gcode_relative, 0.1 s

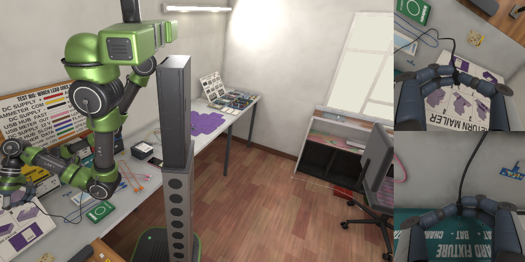R 552 -123 833, 8 -3 -100, 37 93 0, 6, tips 0 -12 128, 12 12 130, -12 11 131. L 467 280 1066, 0 0 -100, 11 99 0, 5, tips 0 6 127, 12 -17 129, -12 -15 131. Base. Camera -263 799 1757, 7 -86 -50, -100 -9 2

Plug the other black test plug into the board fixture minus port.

T1 G91 G1 X0.0 Y0.3 Z0.1 A0.0 B0.0 C0.0 S0.0
T2 G91 G1 X0.0 Y0.0 Z0.0 A0.0 B0.0 C0.0 S0.0
